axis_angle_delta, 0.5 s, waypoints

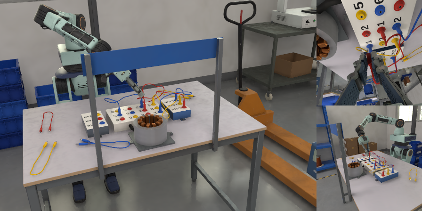R 602 203 970, -3 58 -81, -100 -5 0, 11. Base. Camera 1983 -203 1546, -86 31 -41, 35 94 -3

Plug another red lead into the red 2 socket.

position: -0.2 1.1 -2.5; gripper: 0.5
base: 0.0 0.0 0.0
